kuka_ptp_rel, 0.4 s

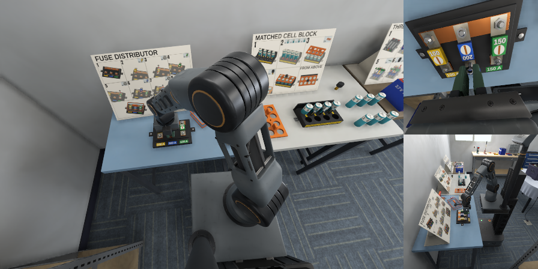R joints -42 25 113 0 43 39, 366 279 58, -1 0 -100, 6 -100 0, 12. Torso joints 498. Base. Head -4 60. Camera 6 162 649, 50 -3 -87, -7 -100 0

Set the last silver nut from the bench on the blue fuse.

PTP_REL {A1 -0.01, A2 1.24, A3 0.21, A4 0.01, A5 -1.45, A6 0.00}
GRIP(0.2)
